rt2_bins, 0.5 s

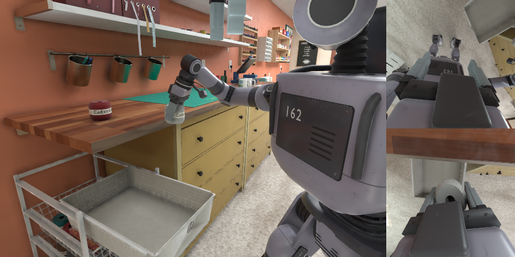R 401 -434 1032, 33 -19 -92, -50 -87 0, 65. L 340 -28 1289, 0 0 -100, 0 -100 0, 94. Camera 506 429 1225, -20 -94 -28, -98 21 -1

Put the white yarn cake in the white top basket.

0 151 153 41 128 128 101 94 128 128 128 128 128 128 0
